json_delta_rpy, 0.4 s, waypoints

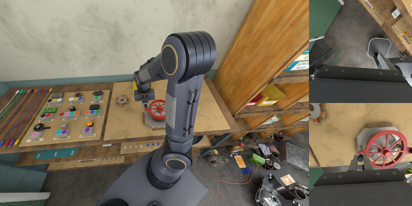R 376 -299 171, 0 0 -100, -60 -80 0, 16. L 325 441 327, 0 0 -100, 0 -100 0, 110. Base. Head -43 52. Camera 26 -51 740, 45 -42 -79, -68 -73 0

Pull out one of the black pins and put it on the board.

{"right": {"position": {"x": 69.4, "y": 20.7, "z": -18.1}, "rotation": {"roll": 0.0, "pitch": -0.1, "yaw": 0.0}, "grip": 0.00}, "left": {"position": {"x": 0.2, "y": 0.7, "z": -0.3}}, "base": {"forward": 0.1, "left": 0.3, "turn_left": 0.1}}
